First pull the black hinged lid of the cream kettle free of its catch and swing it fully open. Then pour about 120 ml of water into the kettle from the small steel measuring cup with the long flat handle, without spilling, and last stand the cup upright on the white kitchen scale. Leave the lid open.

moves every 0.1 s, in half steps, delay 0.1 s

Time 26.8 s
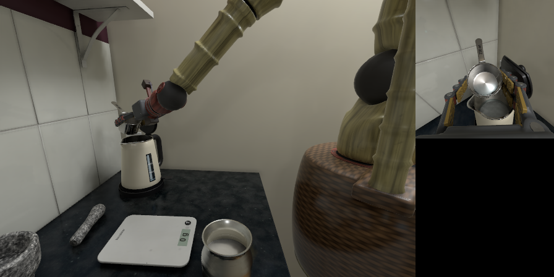C515 R428528431431539561567502574076e555433375

hold
hold
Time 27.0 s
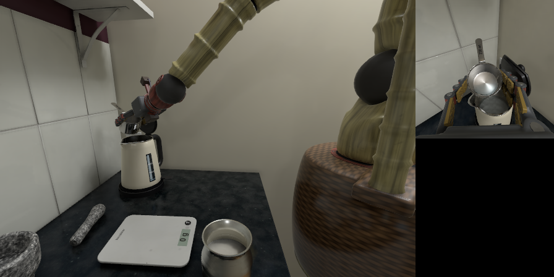C515 R428528430432542560567502574076e555432375

hold
hold
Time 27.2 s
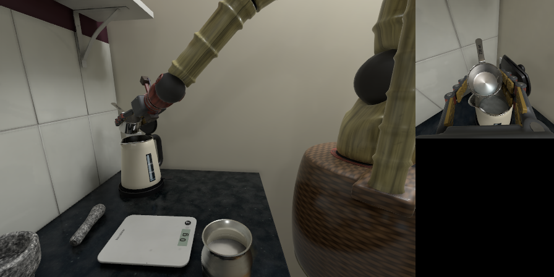C515 R428528431432542560567502574076e555432375

hold
R507496501
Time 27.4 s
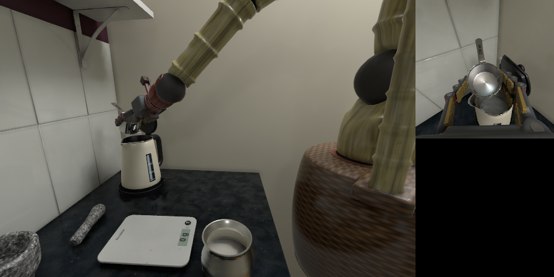C515 R428528431432542560567502574076e555432375

hold
hold
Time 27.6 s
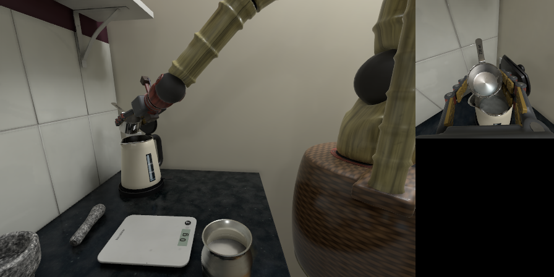C515 R429528431432542560567502574076e556432375

hold
R502494499
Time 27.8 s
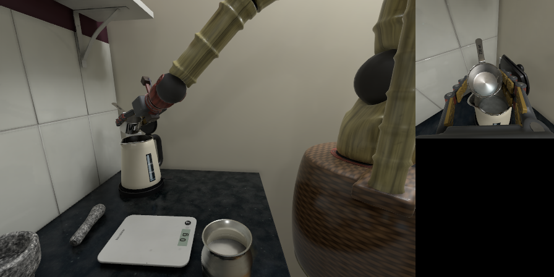C515 R429528431432542560567502574076e556432375

hold
hold
